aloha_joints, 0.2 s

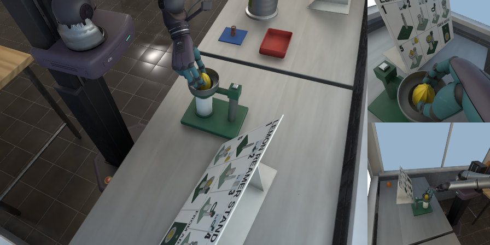R joints -83 64 -76 130 57 20 65, 458 15 189, 43 7 -90, 17 -99 1, 33, tips 15 21 124, 24 69 126, 6 71 125, -10 43 56, -22 42 51. Torso joints 818. Base. Camera 673 -529 760, -29 52 -81, 92 38 -9
[-1.446, 1.112, -1.321, 2.268, 1.000, 0.352, 1.129, 0.35, 0.015, 0.021, 0.124, 0.024, 0.069, 0.126, 0.006, 0.071, 0.125, -0.010, 0.043, 0.056, -0.022, 0.042, 0.051, 0.818, 0.000, 0.000, 0.000]

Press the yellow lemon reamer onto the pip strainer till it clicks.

[-1.437, 1.114, -1.303, 2.268, 1.009, 0.339, 1.128, 0.19, 0.017, 0.043, 0.119, 0.022, 0.058, 0.123, 0.007, 0.061, 0.122, -0.010, 0.043, 0.056, -0.021, 0.042, 0.051, 0.818, 0.000, 0.000, 0.000]
